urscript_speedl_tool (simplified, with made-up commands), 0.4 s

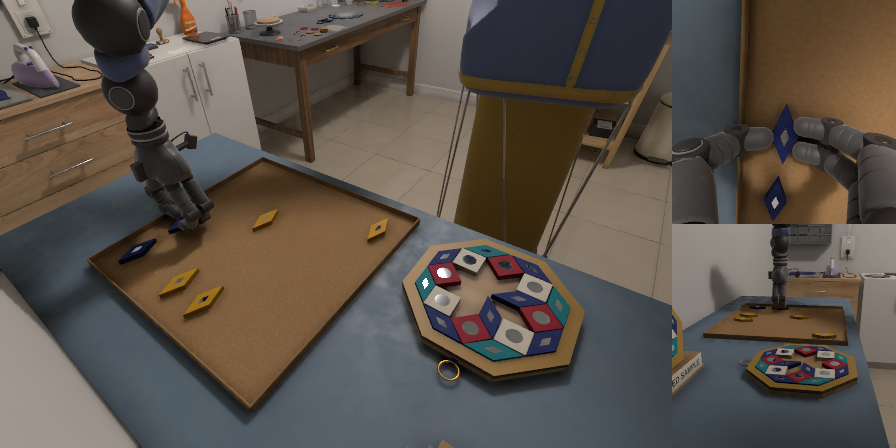R -330 448 564, 0 100 0, 83 1 -55, 21, tips 0 -23 158, 15 19 159, -15 21 161. Camera 461, -3 64 77, 100 5 0

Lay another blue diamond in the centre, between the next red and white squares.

speedl(in_tool([0.001, 0.001, -0.010, 0.00, 0.00, 0.00]), a=5)
rq_move(246)
set_thumb([0.000, 0.012, -0.005])
set_index([0.000, -0.009, -0.003])
set_middle([0.000, -0.011, -0.004])
